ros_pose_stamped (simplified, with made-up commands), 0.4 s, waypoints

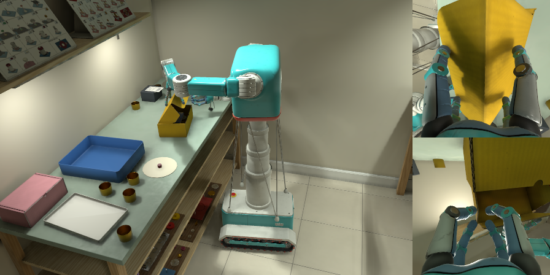R 408 -137 135, 96 29 1, -21 66 73, 26, tips 0 -20 123, 19 0 123, 0 20 123, -20 0 123. L 476 -10 190, -10 -1 -99, 68 73 -7, 126, tips 0 73 124, 73 0 123, 0 -72 124, -73 0 123. Base. Camera -87 1840 1084, 18 -83 -52, -98 -17 -8
right_pose: {position: {x: 0.4076, y: -0.1370, z: 0.1349}, orientation: {x: 0.180, y: 0.681, z: 0.374, w: 0.603}}
right_gripper: {position: 0.0261}
right_thumb: {thumb_x: 0.0000, thumb_y: -0.0199, thumb_z: 0.1230}
right_index: {index_x: 0.0193, index_y: 0.0000, index_z: 0.1231}
right_middle: {middle_x: 0.0000, middle_y: 0.0195, middle_z: 0.1232}
right_ring: {ring_x: -0.0197, ring_y: 0.0000, ring_z: 0.1229}
left_pose: {position: {x: 0.4762, y: -0.0099, z: 0.1903}, orientation: {x: -0.365, y: -0.930, z: 0.022, w: 0.046}}
left_gripper: {position: 0.1261}
left_thumb: {thumb_x: 0.0000, thumb_y: 0.0726, thumb_z: 0.1236}
left_index: {index_x: 0.0727, index_y: 0.0000, index_z: 0.1234}
left_middle: {middle_x: 0.0000, middle_y: -0.0720, middle_z: 0.1236}
left_ring: {ring_x: -0.0727, ring_y: 0.0000, ring_z: 0.1230}
base: {forward: 0.0000, left: 0.0000, turn_left: 0.000}

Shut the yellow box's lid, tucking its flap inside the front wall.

right_pose: {position: {x: 0.3944, y: -0.1388, z: 0.1349}, orientation: {x: 0.181, y: 0.681, z: 0.373, w: 0.604}}
right_gripper: {position: 0.0265}
right_thumb: {thumb_x: 0.0000, thumb_y: -0.0198, thumb_z: 0.1230}
right_index: {index_x: 0.0197, index_y: 0.0000, index_z: 0.1232}
right_middle: {middle_x: 0.0000, middle_y: 0.0199, middle_z: 0.1228}
right_ring: {ring_x: -0.0205, ring_y: 0.0000, ring_z: 0.1225}
left_pose: {position: {x: 0.4775, y: -0.0099, z: 0.1894}, orientation: {x: -0.365, y: -0.930, z: 0.022, w: 0.043}}
left_thumb: {thumb_x: 0.0000, thumb_y: 0.0727, thumb_z: 0.1235}
left_index: {index_x: 0.0684, index_y: 0.0000, index_z: 0.1247}
left_middle: {middle_x: 0.0000, middle_y: -0.0700, middle_z: 0.1236}
left_ring: {ring_x: -0.0721, ring_y: 0.0000, ring_z: 0.1230}
